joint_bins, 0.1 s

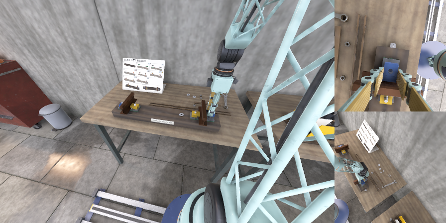R joints 30 12 130 0 38 -89, 469 -255 134, 0 0 -100, -86 51 0, 39. Torso joints 10. Base. Head -20 42. Camera 59 182 597, 70 -25 -66, -34 -94 0

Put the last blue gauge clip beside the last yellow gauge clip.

128 130 129 128 125 128 43 128 128 128 128 128 128
